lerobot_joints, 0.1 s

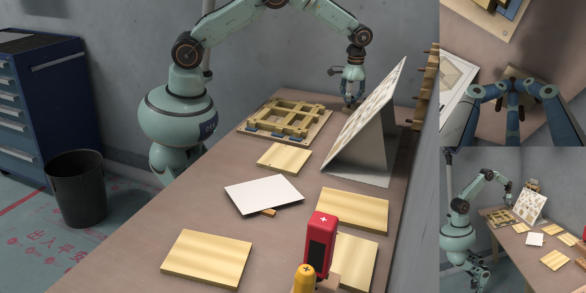R joints -26 43 71 -4 58 -62, 537 269 55, 0 0 -100, -1 100 0, 6, tips 0 -10 146, 9 6 146, -10 6 146. Torso joints 260. Base. Camera 774 -1178 620, -44 76 -48, 87 49 -2
{"j1.pos": -25.9, "j2.pos": 43.3, "j3.pos": 71.4, "j4.pos": -4.3, "j5.pos": 57.7, "j6.pos": -62.3, "grip.pos": 4, "thumb_x.pos": 0.0, "thumb_y.pos": -9.6, "thumb_z.pos": 146.2, "index_x.pos": 9.3, "index_y.pos": 5.7, "index_z.pos": 146.0, "middle_x.pos": -10.2, "middle_y.pos": 6.2, "middle_z.pos": 146.4, "t1.pos": 260.2, "forward.pos": 0.0, "left.pos": 0.0, "turn_left.pos": 0.0}

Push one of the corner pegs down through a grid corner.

{"j1.pos": -26.0, "j2.pos": 42.7, "j3.pos": 71.3, "j4.pos": -4.3, "j5.pos": 58.3, "j6.pos": -62.4, "grip.pos": 0, "thumb_x.pos": 0.0, "thumb_y.pos": 1.0, "thumb_z.pos": 140.4, "index_x.pos": -2.9, "index_y.pos": -1.6, "index_z.pos": 138.2, "middle_x.pos": 3.4, "middle_y.pos": -2.1, "middle_z.pos": 138.1, "t1.pos": 260.2, "forward.pos": 0.0, "left.pos": -0.2, "turn_left.pos": 0.0}
